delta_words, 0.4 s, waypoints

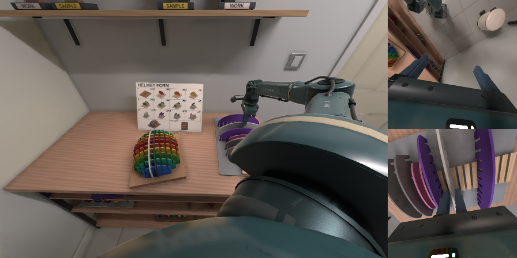R 286 465 603, 1 100 0, 5 0 100, 13. L -404 127 -147, -1 100 0, -71 0 -71, 110. Base. Head -45 41. Camera 585, 0 65 76, 100 0 0

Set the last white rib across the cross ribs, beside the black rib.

R right 0 close 11 B500500500
